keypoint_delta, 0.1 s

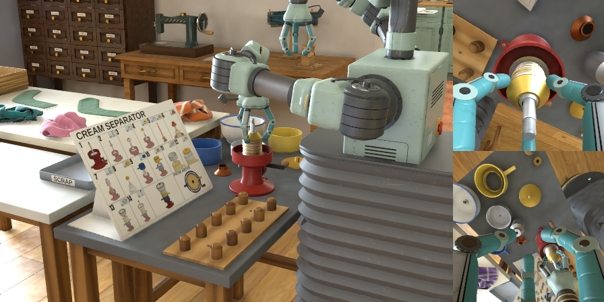R 225 294 1904, 0 100 0, -1 0 -100, 39, tips 0 -28 146, 24 14 146, -24 14 146. L 76 514 1688, 0 100 0, -56 0 83, 55, tips 0 35 146, 31 -17 146, -31 -18 147. Base. Camera 675, 0 32 95, 100 0 0

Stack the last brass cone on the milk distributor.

R495507498500499505500499496t500497500i503502500m497502500 L500500500509500488492500513t500498500i499501500m503501500 B500500500
